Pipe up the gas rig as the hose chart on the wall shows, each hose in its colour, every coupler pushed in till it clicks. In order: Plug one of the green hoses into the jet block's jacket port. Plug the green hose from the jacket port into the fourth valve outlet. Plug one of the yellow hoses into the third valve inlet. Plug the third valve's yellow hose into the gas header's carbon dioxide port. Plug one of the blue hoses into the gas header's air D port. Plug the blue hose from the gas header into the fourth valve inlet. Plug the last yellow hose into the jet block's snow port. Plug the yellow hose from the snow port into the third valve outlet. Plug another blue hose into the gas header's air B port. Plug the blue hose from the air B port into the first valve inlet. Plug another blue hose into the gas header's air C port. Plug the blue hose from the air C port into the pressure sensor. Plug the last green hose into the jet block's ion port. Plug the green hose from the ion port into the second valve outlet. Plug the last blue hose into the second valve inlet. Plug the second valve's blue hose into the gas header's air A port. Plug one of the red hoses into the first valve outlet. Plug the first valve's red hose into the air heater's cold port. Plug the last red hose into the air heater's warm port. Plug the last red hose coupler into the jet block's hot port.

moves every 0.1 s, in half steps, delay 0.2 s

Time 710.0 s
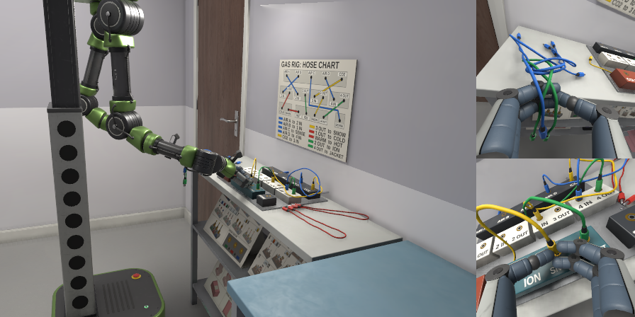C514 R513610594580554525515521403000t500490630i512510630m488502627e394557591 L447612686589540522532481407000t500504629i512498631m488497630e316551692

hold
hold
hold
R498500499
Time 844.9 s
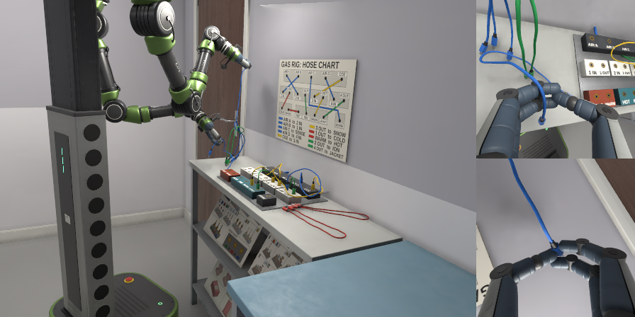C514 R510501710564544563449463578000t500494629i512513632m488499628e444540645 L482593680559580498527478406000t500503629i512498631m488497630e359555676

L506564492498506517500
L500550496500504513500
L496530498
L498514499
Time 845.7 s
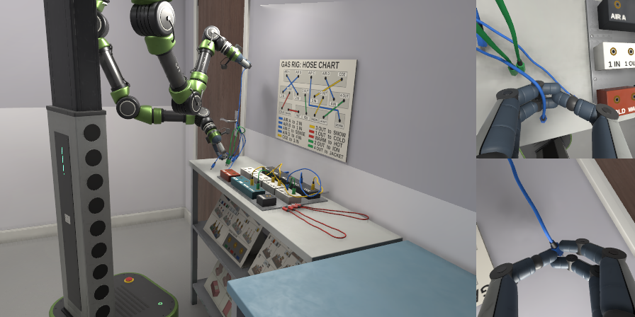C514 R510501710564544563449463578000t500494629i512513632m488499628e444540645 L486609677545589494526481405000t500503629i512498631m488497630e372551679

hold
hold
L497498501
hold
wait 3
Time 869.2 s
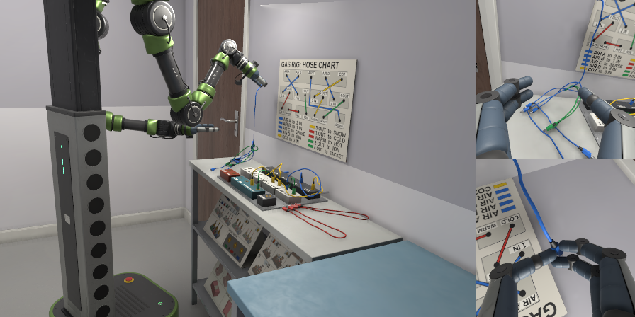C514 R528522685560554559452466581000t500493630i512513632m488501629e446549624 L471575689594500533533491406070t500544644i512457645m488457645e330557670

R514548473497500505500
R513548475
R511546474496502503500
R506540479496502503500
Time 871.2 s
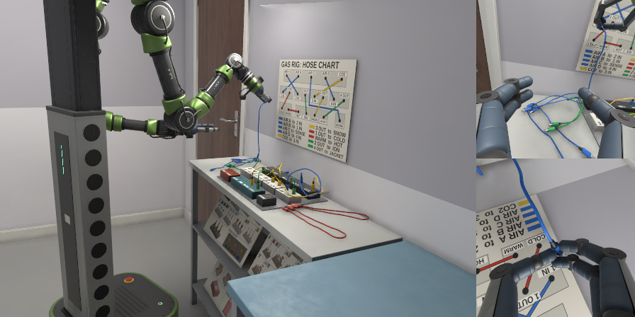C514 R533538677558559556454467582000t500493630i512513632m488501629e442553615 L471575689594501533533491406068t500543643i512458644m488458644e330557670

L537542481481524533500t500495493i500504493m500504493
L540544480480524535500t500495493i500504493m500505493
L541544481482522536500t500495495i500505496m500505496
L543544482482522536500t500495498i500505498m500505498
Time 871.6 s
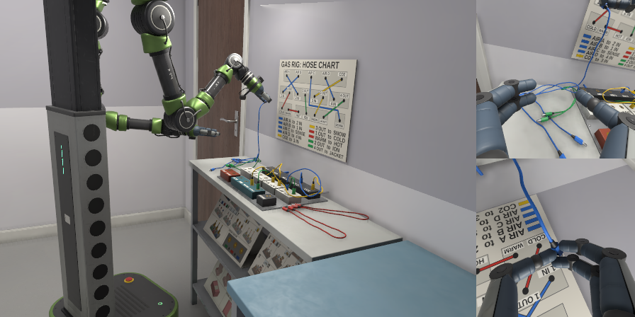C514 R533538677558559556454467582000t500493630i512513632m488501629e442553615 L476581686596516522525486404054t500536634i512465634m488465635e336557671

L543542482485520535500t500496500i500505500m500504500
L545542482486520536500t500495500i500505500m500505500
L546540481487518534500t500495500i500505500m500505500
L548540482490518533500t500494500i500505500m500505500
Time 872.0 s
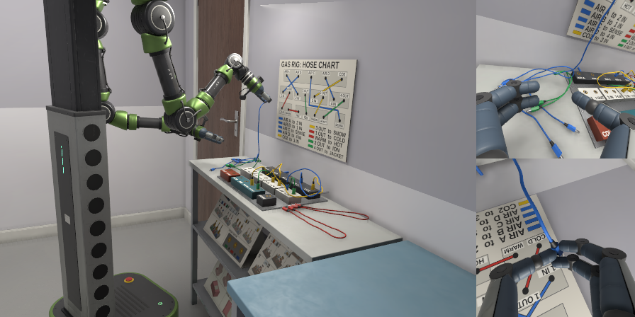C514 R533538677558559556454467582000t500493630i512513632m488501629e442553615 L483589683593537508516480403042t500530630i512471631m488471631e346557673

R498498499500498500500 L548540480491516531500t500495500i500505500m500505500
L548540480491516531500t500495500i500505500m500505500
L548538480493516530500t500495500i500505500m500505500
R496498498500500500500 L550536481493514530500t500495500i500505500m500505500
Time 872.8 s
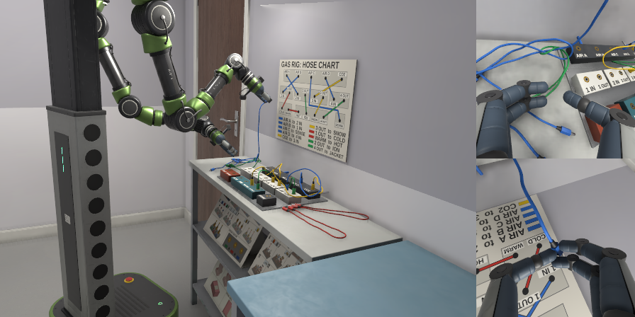C514 R533538677558559557453467582000t500493630i512513632m488501629e441553615 L501604676572568486506474404018t500518630i512483631m488483631e380547681

L518512491499504511500t500495500i500505500m500505500
Lt500495500i500505500m500505500
Lt500495500i500505500m500505500
Lt500495500i500505500m500505500
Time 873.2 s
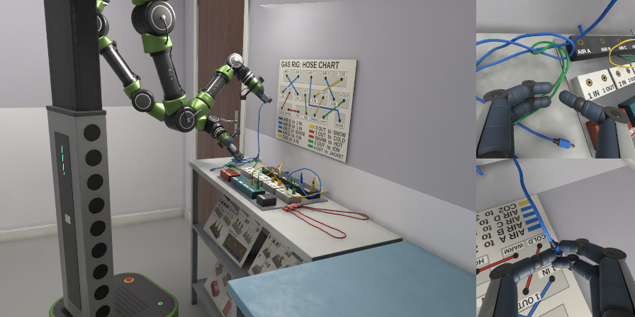C514 R533538677558559557453467582000t500493630i512513632m488501629e441553615 L506608674565574482504473404008t500513630i512488631m488488631e389543683

Lt500495500i500505500m500505500
Lt500498499i500501499m500502499
Lt500496497i500503498m500503498
Lt500494495i500505497m500505497
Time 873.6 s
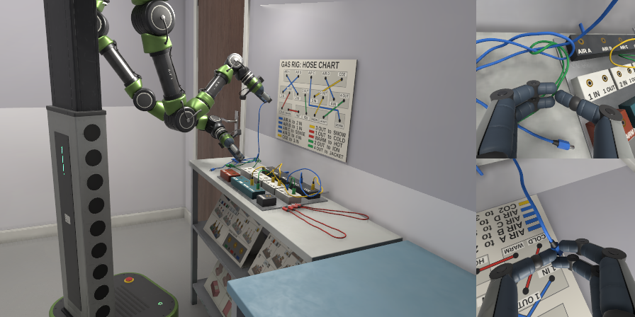C514 R533538677558559557453467582000t500493630i512513632m488501629e441553615 L506608674565574482505473404000t500506630i512494631m488494631e390542683

Lt500493496
Lt500496498i500503499m500503499
Lt500500501i500500501m500500501
hold
Lm500501500
L496498500
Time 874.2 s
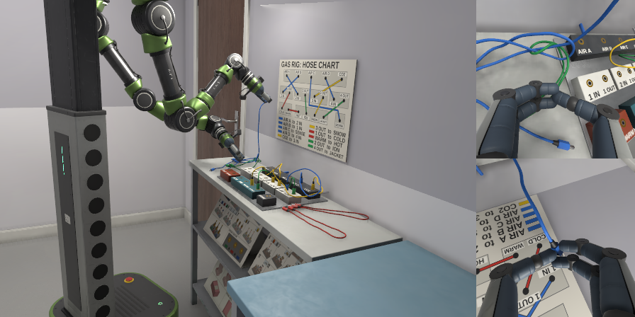C514 R533538677558559557453467582000t500493630i512513632m488501629e441553615 L506608674565574482505473404000t500504629i512495630m488495631e390542683

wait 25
L498498499
L505498498501496498500
L513500496503490495500
L523504489505480491500
L527512487505472489500
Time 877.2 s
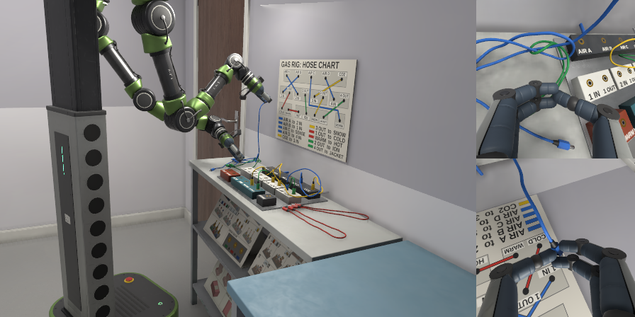C514 R533538677558559557453467582000t500493630i512513632m488501629e441553615 L506608674565574483505473404000t500504629i512495630m488495631e390542683

L526520484506468488500
L522526487506468488500
L513530491505478491500t500498499i500502499m500502499
L505530496503486495500t500495497i500504498m500504498
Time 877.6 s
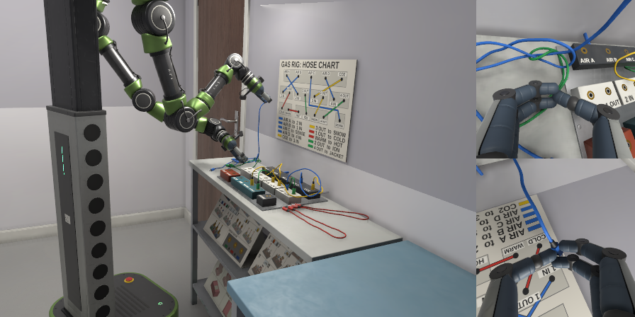C514 R533538677558559557453467582000t500493630i512513632m488501629e441553615 L512611672571570495518475405000t500504629i512495630m488495631e390542679

L498526499t500494496i500505497m500505497
L496522500t500494496
L497516501
L498514499
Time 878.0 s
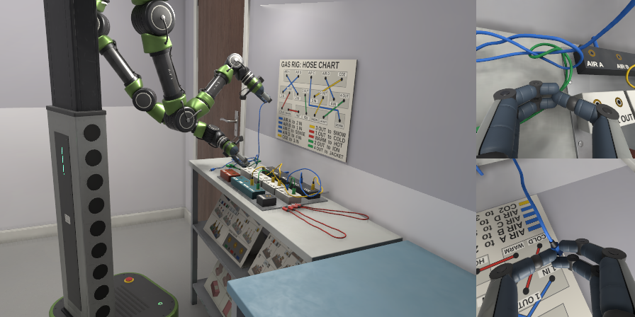C514 R533538677558559557453467582000t500493630i512513632m488501629e441553615 L513615671573568502525476406000t500503628i512496630m488496630e392541678

L498512499
L496508498
L496504500m500504498
L496502500
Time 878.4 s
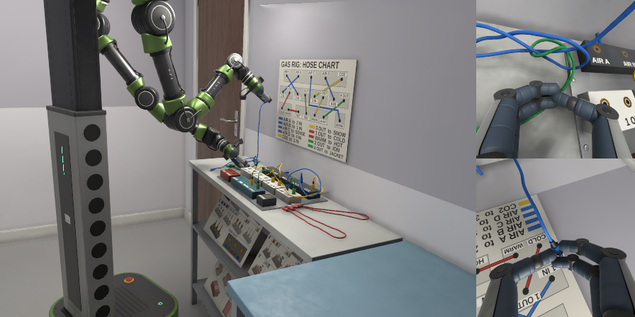C514 R533538677558559557453467582000t500493630i512513632m488501629e441553615 L513618671573568502525476406000t500503628i512496630m488497630e394539678

hold
hold
hold
hold
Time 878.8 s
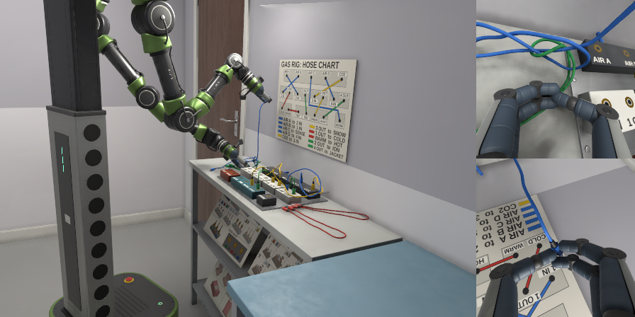C514 R533538677558559557453467582000t500493630i512513632m488501629e441553615 L513619672573568502525476406000t500503628i512496630m488497629e395539678

hold
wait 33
R497486501
R499476502
R499460502
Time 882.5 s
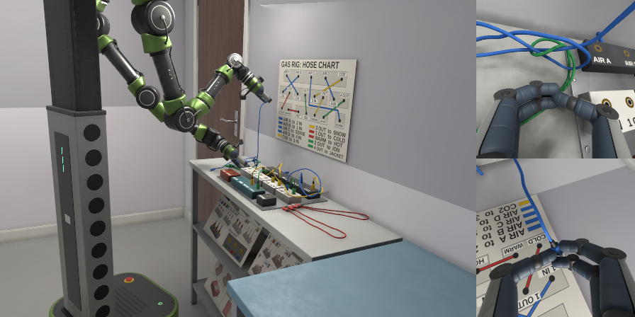C514 R533538677558559557453467582000t500493630i512513632m488501629e441553615 L514619672573568502526476406000t500503628i512496630m488497629e395539678

R501452503
R501446503
R501442503
R501444503
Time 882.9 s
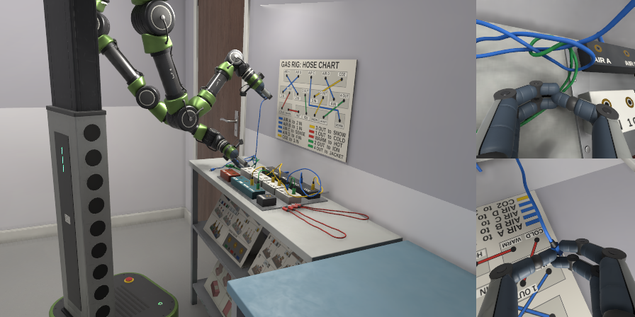C514 R533533677558559557453467582000t500493630i512513632m488501629e444552617 L514619672573568502526476406000t500503628i512496630m488497629e395539678

R501442503
R501442503t500507496
R501442503
R501442503
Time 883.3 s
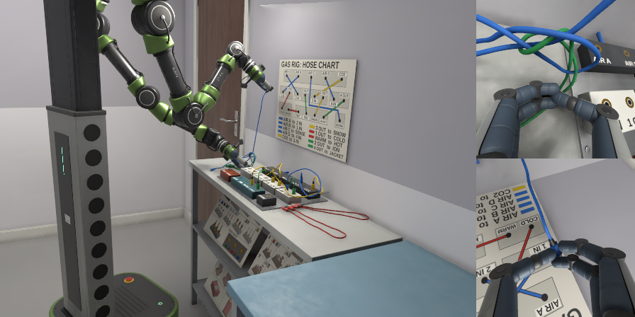C514 R534523678558559557453467582000t500492631i512512631m488501629e451548623 L514619672573568502526476406000t500503628i512496630m488497629e395539678

R501442503
R501444503499500497500
R501442503501498494500
R499444502502498492500
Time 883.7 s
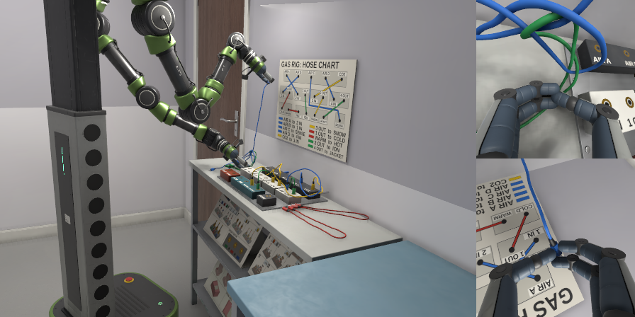C514 R535514678558559557453467582000t500492631i512512631m488501629e456544628 L514619672573568502526476406000t500503628i512496630m488497629e395539678

R499444502503498490500
R499444502501498489500
R501446503501498489500
R501452503501498489500
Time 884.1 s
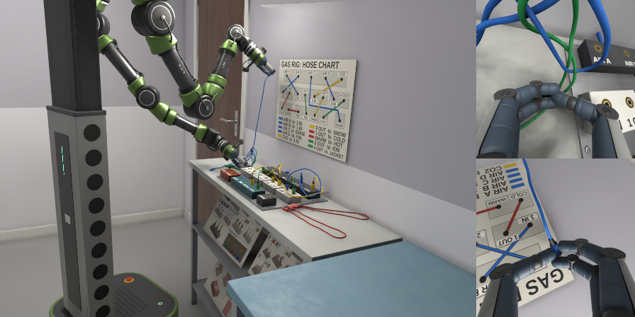C514 R535505678560556558451468581000t500492631i512512631m488501629e460541631 L514619672573568502526476406000t500503628i512496630m488497629e395539678

R499462502t500508495m500498498
R497476501t500510493i500483488m500496497
Rt500512492i500482487m500495496
R498494499501500498500t500514490i500481486m500494495
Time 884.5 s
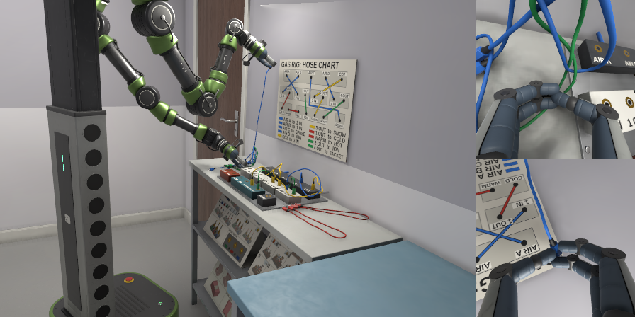C514 R536499679562553559449470581000t500492631i512512631m488501628e461540633 L514619672573568502526476406000t500503628i512496630m488497629e395539678

Rt500516488i500480485m500493494
Rt500517487i500478484m500492494
hold
R496498500t500518487m500492494
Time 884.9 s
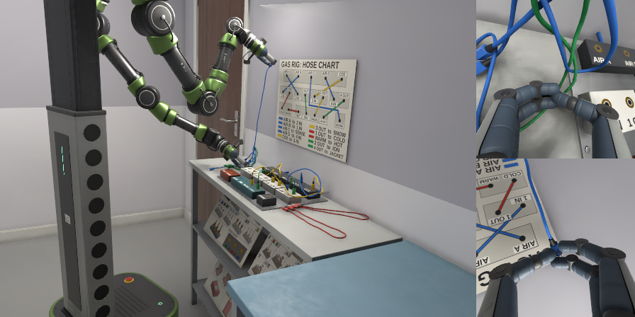C514 R536497679562552559448471580000t500492631i512512631m488499628e462539634 L514619672573568502526476406000t500503628i512496630m488497629e395539678

hold
hold
hold
hold
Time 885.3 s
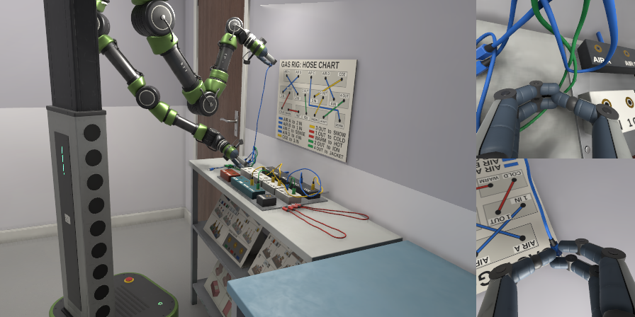C514 R536497679562552559448471580000t500492631i512512631m488498627e462539634 L514619672573568502526476406000t500503628i512496630m488497629e395539678

hold
hold
hold
hold
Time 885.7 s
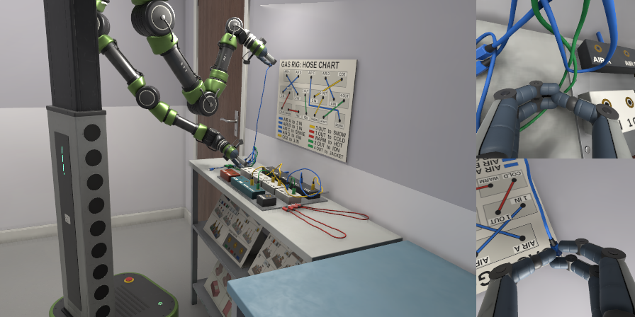C514 R536497679562552559448471580000t500492631i512512631m488498627e462539634 L514619672573568502526476406000t500503628i512496630m488497629e395539678

hold
hold
hold
hold
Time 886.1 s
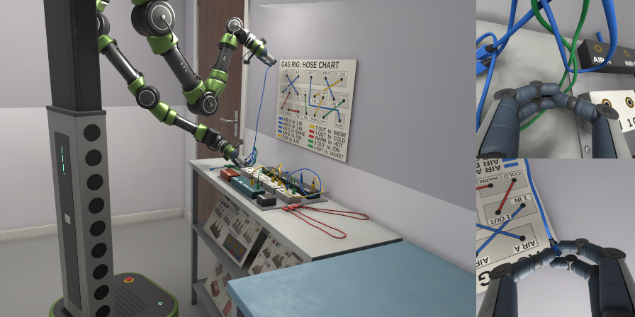C514 R536497679562552559448471580000t500492631i512512631m488498627e462539634 L514619672573568502526476406000t500503628i512496630m488497629e395539678

hold
hold
hold
hold
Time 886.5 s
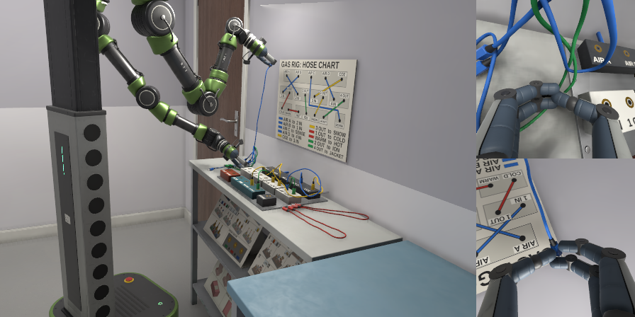C514 R536497679562552559448471580000t500492631i512512631m488498627e462539634 L514619672573568502526476406000t500503628i512496630m488497629e395539678

hold
hold
hold
hold
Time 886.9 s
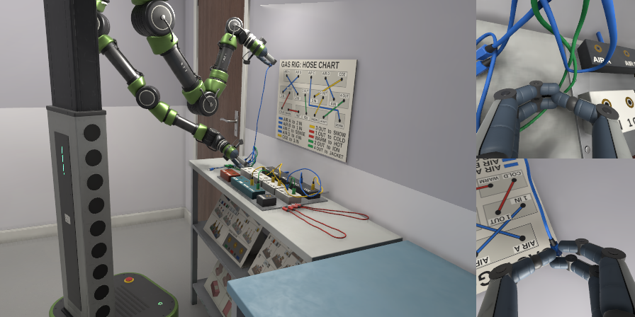C514 R536497679562552559448471580000t500492631i512512631m488498627e462539634 L514619672573568502526476406000t500503628i512496630m488497629e395539678

hold
hold
hold
hold
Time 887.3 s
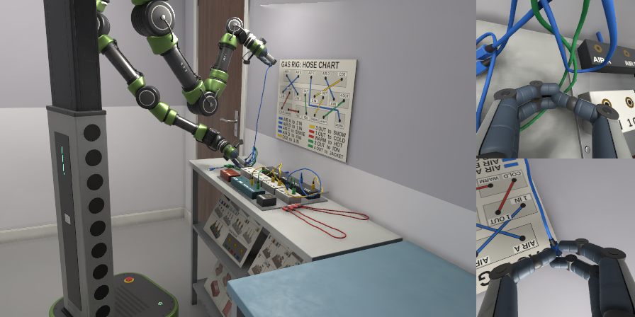C514 R536497679562552559448471580000t500492631i512512631m488498627e462539634 L514619672573568502526476406000t500503628i512496630m488497629e395539678

hold
hold
hold
hold
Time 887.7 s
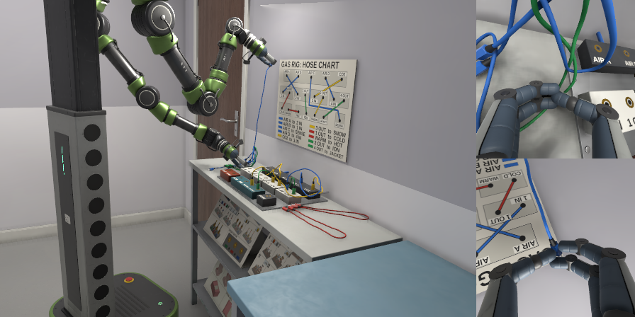C514 R536497679562552559448471580000t500492631i512512631m488498627e462539634 L514619672573568502526476406000t500503628i512496630m488497629e395539678

hold
hold
hold
hold
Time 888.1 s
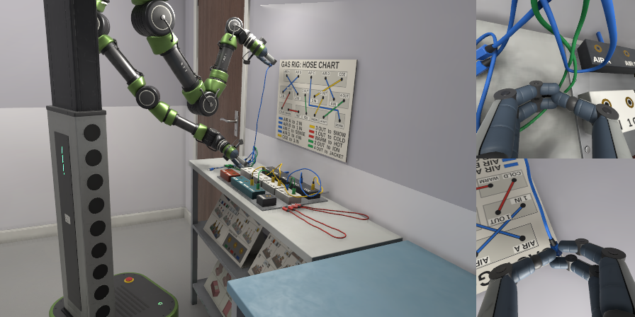C514 R536497679562552559448471580000t500492631i512512631m488498627e462539634 L514619672573568502526476406000t500503628i512496630m488497629e395539678

hold
hold
hold
hold
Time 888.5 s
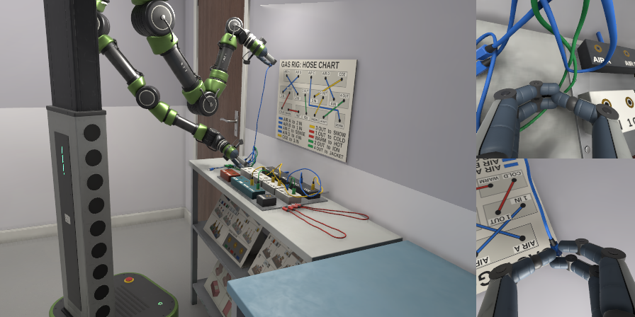C514 R536497679562552559448471580000t500492631i512512631m488498627e462539634 L514619672573568502526476406000t500503628i512496630m488497629e395539678

hold
hold
hold
hold
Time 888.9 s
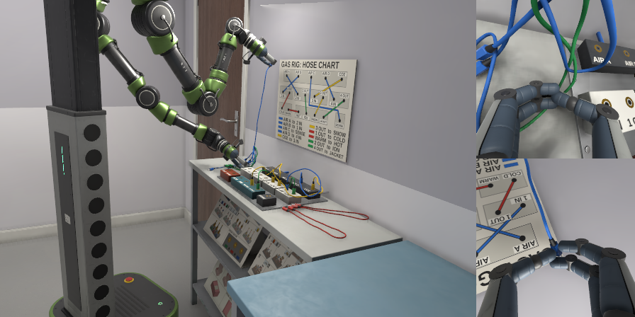C514 R536497679562552559448471580000t500492631i512512631m488498627e462539634 L514619672573568502526476406000t500503628i512496630m488497629e395539678

hold
hold
hold
R494498499508500488500
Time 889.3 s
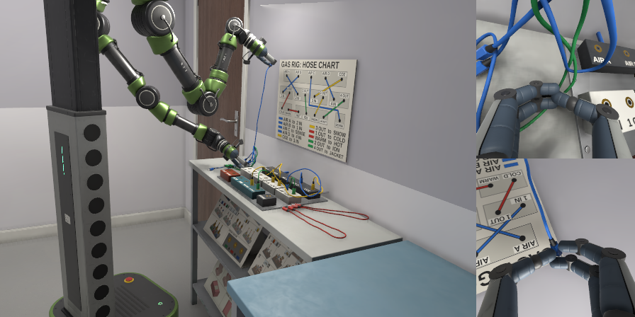C514 R536497679562552559448471580000t500492631i512512631m488498627e462539634 L514619671573568502526476406000t500503628i512496630m488497629e395539678

R490496497515500479500
R485496495524500470500
R483494494526500466500
R483494494529500465500
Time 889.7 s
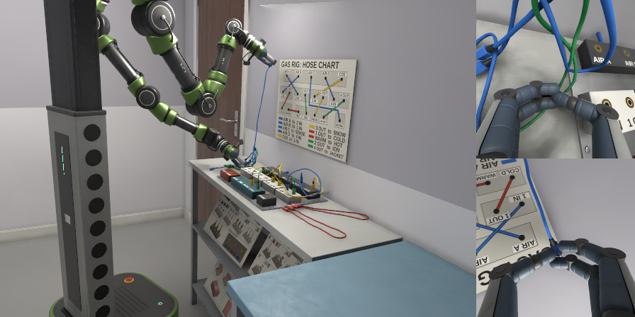C514 R536497679565547560447470579000t500492631i512512631m488498627e460541632 L514619672573568502526476406000t500503628i512496630m488497629e395539678

R485494495527500464500
R487496495527500464500
R487494495527500464500
R484494496529500465500
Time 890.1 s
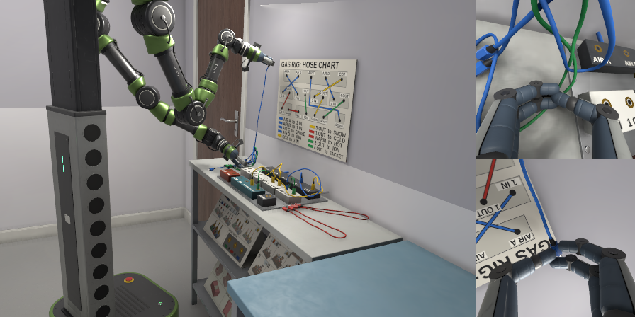C514 R534495678572521566441469574000t500492631i512512631m488498627e446551620 L514619671573568502525476406000t500503628i512496630m488497629e395539678

R485494495529500465500
R484496496529498465500
R487496495527500464500
R486496497527500464500
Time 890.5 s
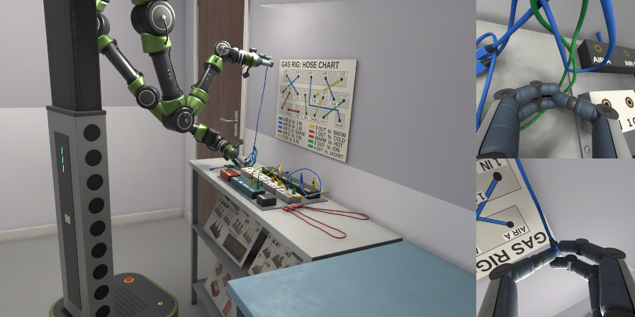C514 R532494677574500567436470570000t500492631i512512631m488498627e438554613 L514619671573568502525476406000t500503628i512496630m488497629e395539678

R486494497526500466500
R487482498519498476500
R492466498
R496452500
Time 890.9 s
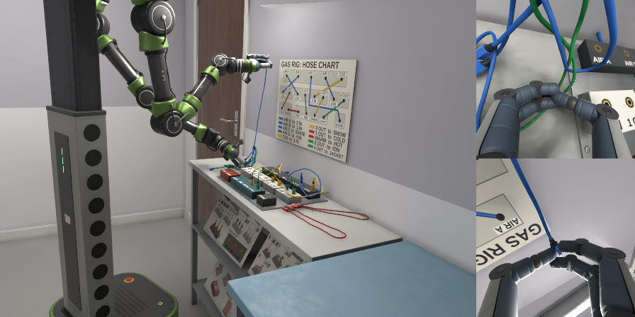C514 R530493677571475565430473566000t500492631i512512631m488498627e430556605 L514619671573568502525476406000t500503628i512496630m488497629e395539678

R497446501
R497448501
R496450500
R496464498
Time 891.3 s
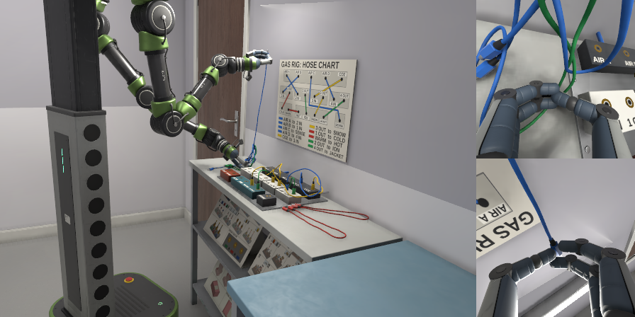C514 R530487677569468565428474564000t500492631i512512631m488498627e431556606 L514619672573568502525476406000t500503628i512496630m488497629e395539678

hold
hold
hold
hold
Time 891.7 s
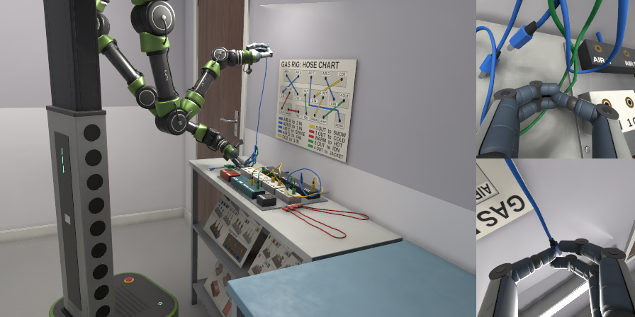C514 R530481676569468565428474564000t500492631i512512631m488498627e434555610 L514619671573568502525476406000t500503628i512496630m488497629e395539678

hold
hold
hold
hold
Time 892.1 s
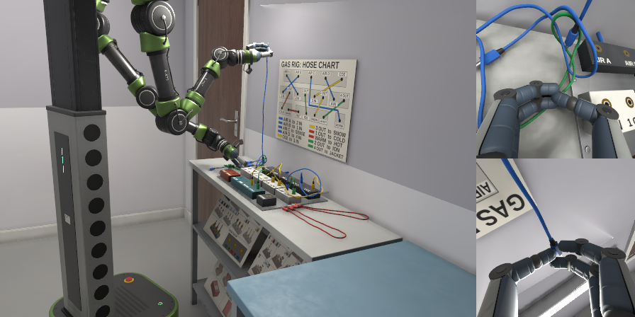C514 R530481676569468565428474564000t500492631i512512631m488498627e435555610 L514619671573568502525476406000t500503628i512496630m488497629e395539678

hold
hold
hold
hold
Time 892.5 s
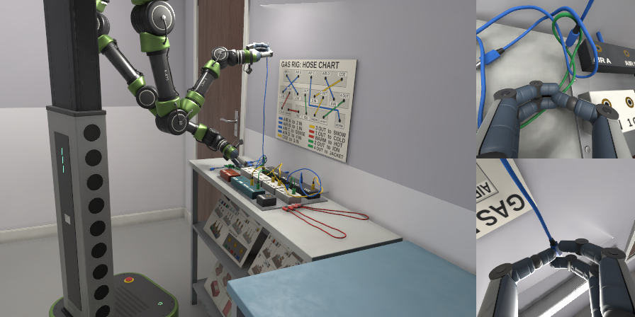C514 R530481676569468565428474564000t500492631i512512631m488498627e435555610 L514619671573568502525476406000t500503628i512496630m488497629e395539678

hold
hold
hold
hold
